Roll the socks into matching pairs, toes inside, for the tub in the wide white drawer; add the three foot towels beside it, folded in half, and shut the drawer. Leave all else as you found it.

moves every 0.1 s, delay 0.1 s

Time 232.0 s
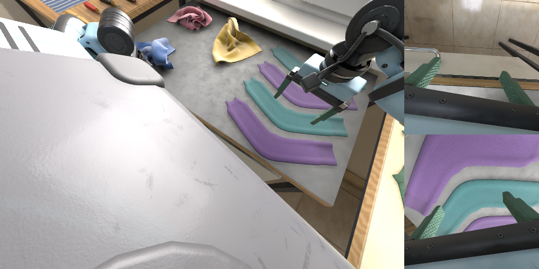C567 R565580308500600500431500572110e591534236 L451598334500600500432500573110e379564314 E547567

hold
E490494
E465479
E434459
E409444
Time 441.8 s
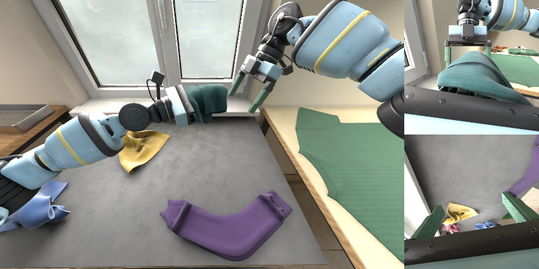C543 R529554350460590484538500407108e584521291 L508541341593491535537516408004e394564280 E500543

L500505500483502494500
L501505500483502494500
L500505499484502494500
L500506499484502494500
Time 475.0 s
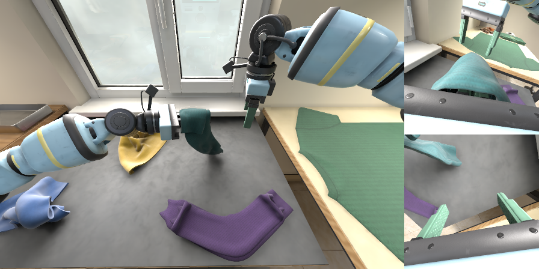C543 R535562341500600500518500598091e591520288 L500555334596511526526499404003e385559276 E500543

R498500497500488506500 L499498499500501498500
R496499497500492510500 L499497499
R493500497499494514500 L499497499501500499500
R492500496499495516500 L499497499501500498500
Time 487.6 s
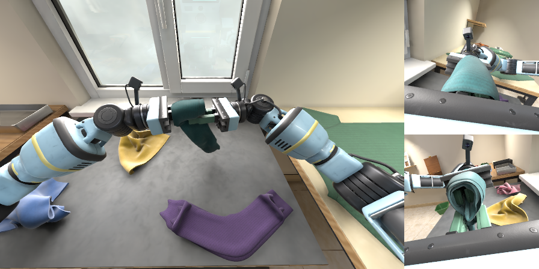C543 R488554330402501480480500598015e592570284 L496545332598494521521500402004e385568272 E500543

L500500500
hold
hold
hold
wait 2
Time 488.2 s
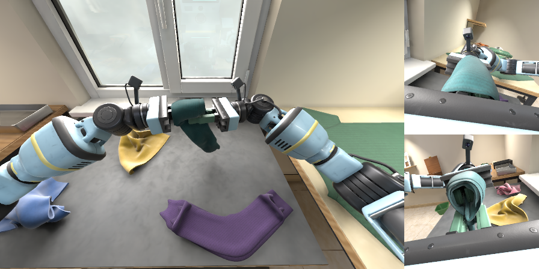C543 R488554330402500480480500598015e592570284 L496544332598495521521500402004e385567273 E500543

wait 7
L500500500500501500508
hold
hold
L500499500
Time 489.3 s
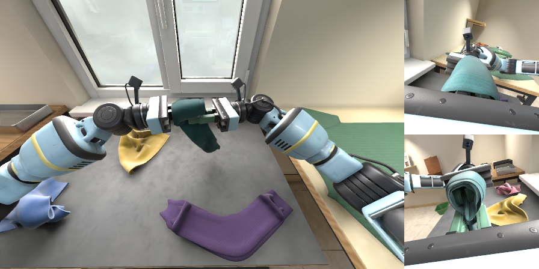C543 R488554330402500480480500598015e592570284 L496544332598495520520500402005e385567273 E500543

hold
hold
L500500500
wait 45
L500499500
L498499500
L496500499
L494500499
R501500500 L493500499
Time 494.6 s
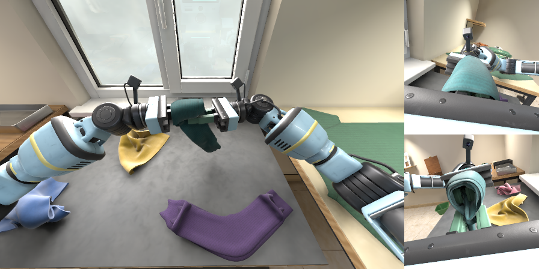C543 R488554329402500480480500598015e592570284 L495544331598495520520500402005e385567272 E500543

L492500499
L491500499
L490500499
L490501499
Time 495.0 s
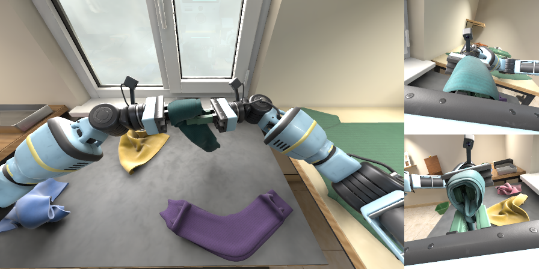C543 R487554329402501479479500598014e591570284 L493544331598494520520500402005e384568271 E500543

L489501499
L488500499
L488500499
L488501499
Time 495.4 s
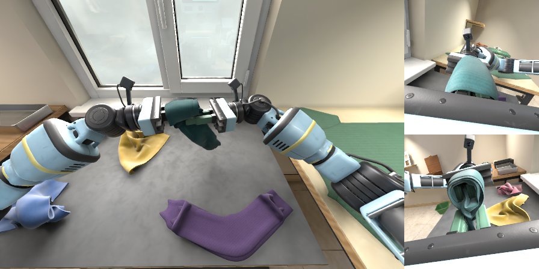C543 R486554328402501479479500598013e591570284 L491544330598494520520500402006e383569270 E500543

L487501499
L487501499
L486501499
L486501500
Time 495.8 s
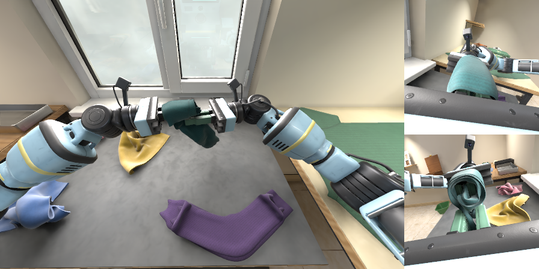C543 R486554328402501479479500598013e591570284 L489544330598494520520500402006e381569268 E500543

L488501500
hold
hold
hold
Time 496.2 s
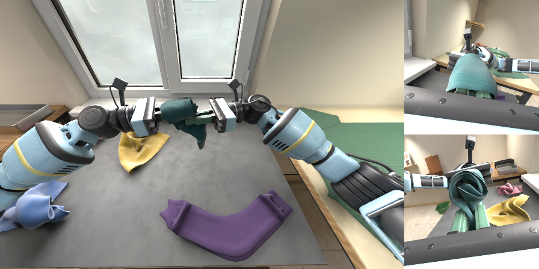C543 R486554328402501479479500598012e591570284 L488544329598494520520500402007e381569268 E500543

hold
hold
hold
hold
